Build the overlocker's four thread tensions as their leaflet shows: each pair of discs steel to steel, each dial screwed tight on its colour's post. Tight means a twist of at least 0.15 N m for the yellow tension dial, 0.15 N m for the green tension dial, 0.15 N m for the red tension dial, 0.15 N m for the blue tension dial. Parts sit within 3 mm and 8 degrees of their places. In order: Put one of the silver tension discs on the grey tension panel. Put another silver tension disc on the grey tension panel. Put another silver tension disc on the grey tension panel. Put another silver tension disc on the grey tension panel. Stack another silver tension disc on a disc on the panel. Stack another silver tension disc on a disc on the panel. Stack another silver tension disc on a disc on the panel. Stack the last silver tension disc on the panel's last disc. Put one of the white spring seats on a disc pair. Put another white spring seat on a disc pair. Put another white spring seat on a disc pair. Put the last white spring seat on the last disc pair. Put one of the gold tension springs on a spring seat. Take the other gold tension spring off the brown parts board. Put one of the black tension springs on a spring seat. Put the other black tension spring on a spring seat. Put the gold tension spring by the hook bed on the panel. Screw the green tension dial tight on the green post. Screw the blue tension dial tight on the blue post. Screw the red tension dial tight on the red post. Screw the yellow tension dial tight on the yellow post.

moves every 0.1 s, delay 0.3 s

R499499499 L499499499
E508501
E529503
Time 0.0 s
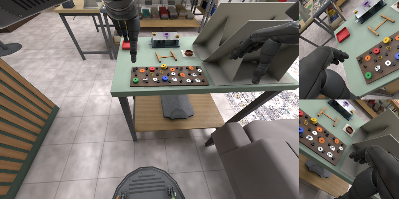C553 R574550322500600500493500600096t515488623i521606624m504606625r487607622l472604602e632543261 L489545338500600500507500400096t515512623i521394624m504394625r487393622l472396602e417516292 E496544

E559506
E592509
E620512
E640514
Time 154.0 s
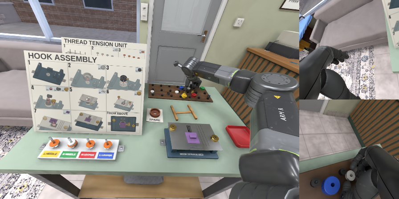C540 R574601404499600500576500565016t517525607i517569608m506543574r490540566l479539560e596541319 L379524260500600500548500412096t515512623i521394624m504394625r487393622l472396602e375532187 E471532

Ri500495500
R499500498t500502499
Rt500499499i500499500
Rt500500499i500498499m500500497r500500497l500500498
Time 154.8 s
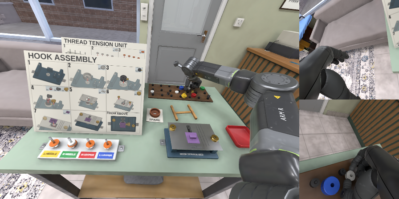C540 R575601404499600500576500565009t517529606i518563607m506543573r490540565l479539559e596541319 L379524260500600500548500412096t515512623i521394624m504394625r487393622l472396602e375532187 E471532

R492475488501495500500i500498499m500500497r500501498l500501498
R486471477500493500500
R479469466500491500500t499501499
R473469458500491500500
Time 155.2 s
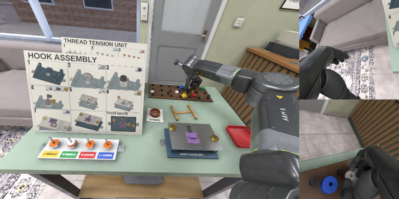C540 R573596402499600500574500568008t518530606i518563608m506544569r490540561l479539555e598539317 L379523260500600500548500412096t515512623i521394624m504394625r487393622l472396602e375532187 E471532

R470469452499492500500e513492487
R468470448499492500500
R468471448499491500500
R468473446499491500500i500497499
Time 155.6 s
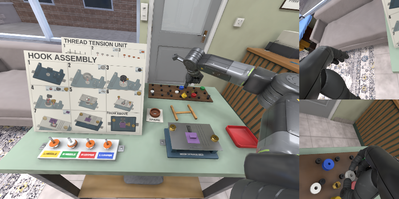C540 R564583388500600501565500576008t518530606i518563608m506543568r490541560l479540554e605537311 L379523260500600500548500412096t515512623i521394624m504394625r487393622l472396602e375532187 E471532

R468475446499492500500t500502500r500501499
R467478446499492500500m500501499e495485500
R465480446499491500500l500501499e490480502
R463483445499491500500e485478505
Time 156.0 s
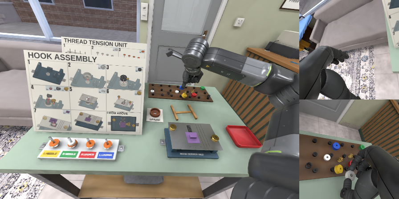C540 R552573368500600501556499583008t517530606i518563608m506543568r490541560l479540554e607535309 L379523260500600500548500412096t515512623i521394624m504394625r487393622l472396602e375532187 E471532

R462487445499491500500e478475507
R459491447498491500500e472468507
R457495450498492500500e465461505
R454500452499492500500e456460505
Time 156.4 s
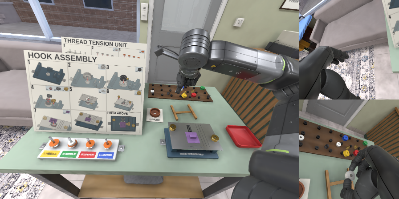C540 R537564346500600501545499589009t517530607i518563608m506544567r490542560l478541554e603528310 L379523260500600500548500412096t515512623i521394624m504394625r487393622l472396602e375532188 E471532

R451505455499491500500e448464506
R448510459499491501500
R447516463499492501500
R445521468498492501500
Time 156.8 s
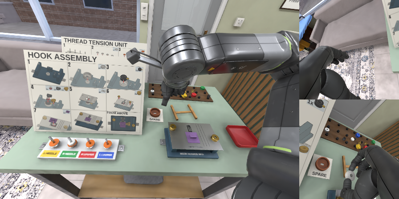C540 R516562322500600501532499595009t517530607i518563608m506544567r490542559l478541554e582508313 L379523260500600500548500412096t515512623i521394624m504394625r487393622l472396602e375532188 E471532

R444524473498491501500e431494503
R448525479499491501500e437500500
R454525483499491501500e445506499
R463523488499491501500
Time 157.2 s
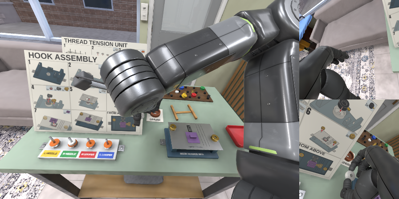C540 R497569309500600501521499598009t517530607i518563608m506544567r490542559l478541554e561503316 L379523260500600500548500412096t515512623i521394624m504394625r487393622l472396602e375532188 E471532

R472520492499491501500
R483515495500492501500
R492510497500493501500
R498505499t500501499
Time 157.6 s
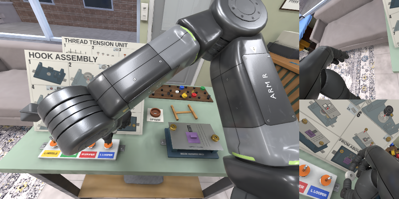C540 R477579302501600500508500600009t517530607i518563608m506544567r490542559l478541554e538504315 L379524260500600500548500412096t515512623i521394624m504394625r487393622l472396602e376532188 E471532

hold
Rm500499501l501499501
Rr500499501
hold
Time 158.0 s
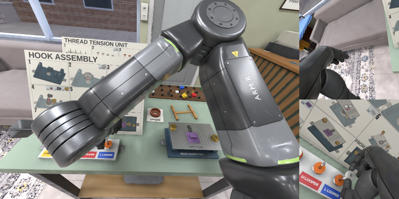C540 R472584301500600500499500600009t517530606i518563608m506544567r490542559l478541554e533507316 L379523260500600500548500412096t515512623i521394624m504394625r487393622l472396602e376532188 E471532

hold
R502500500
R503500500
hold
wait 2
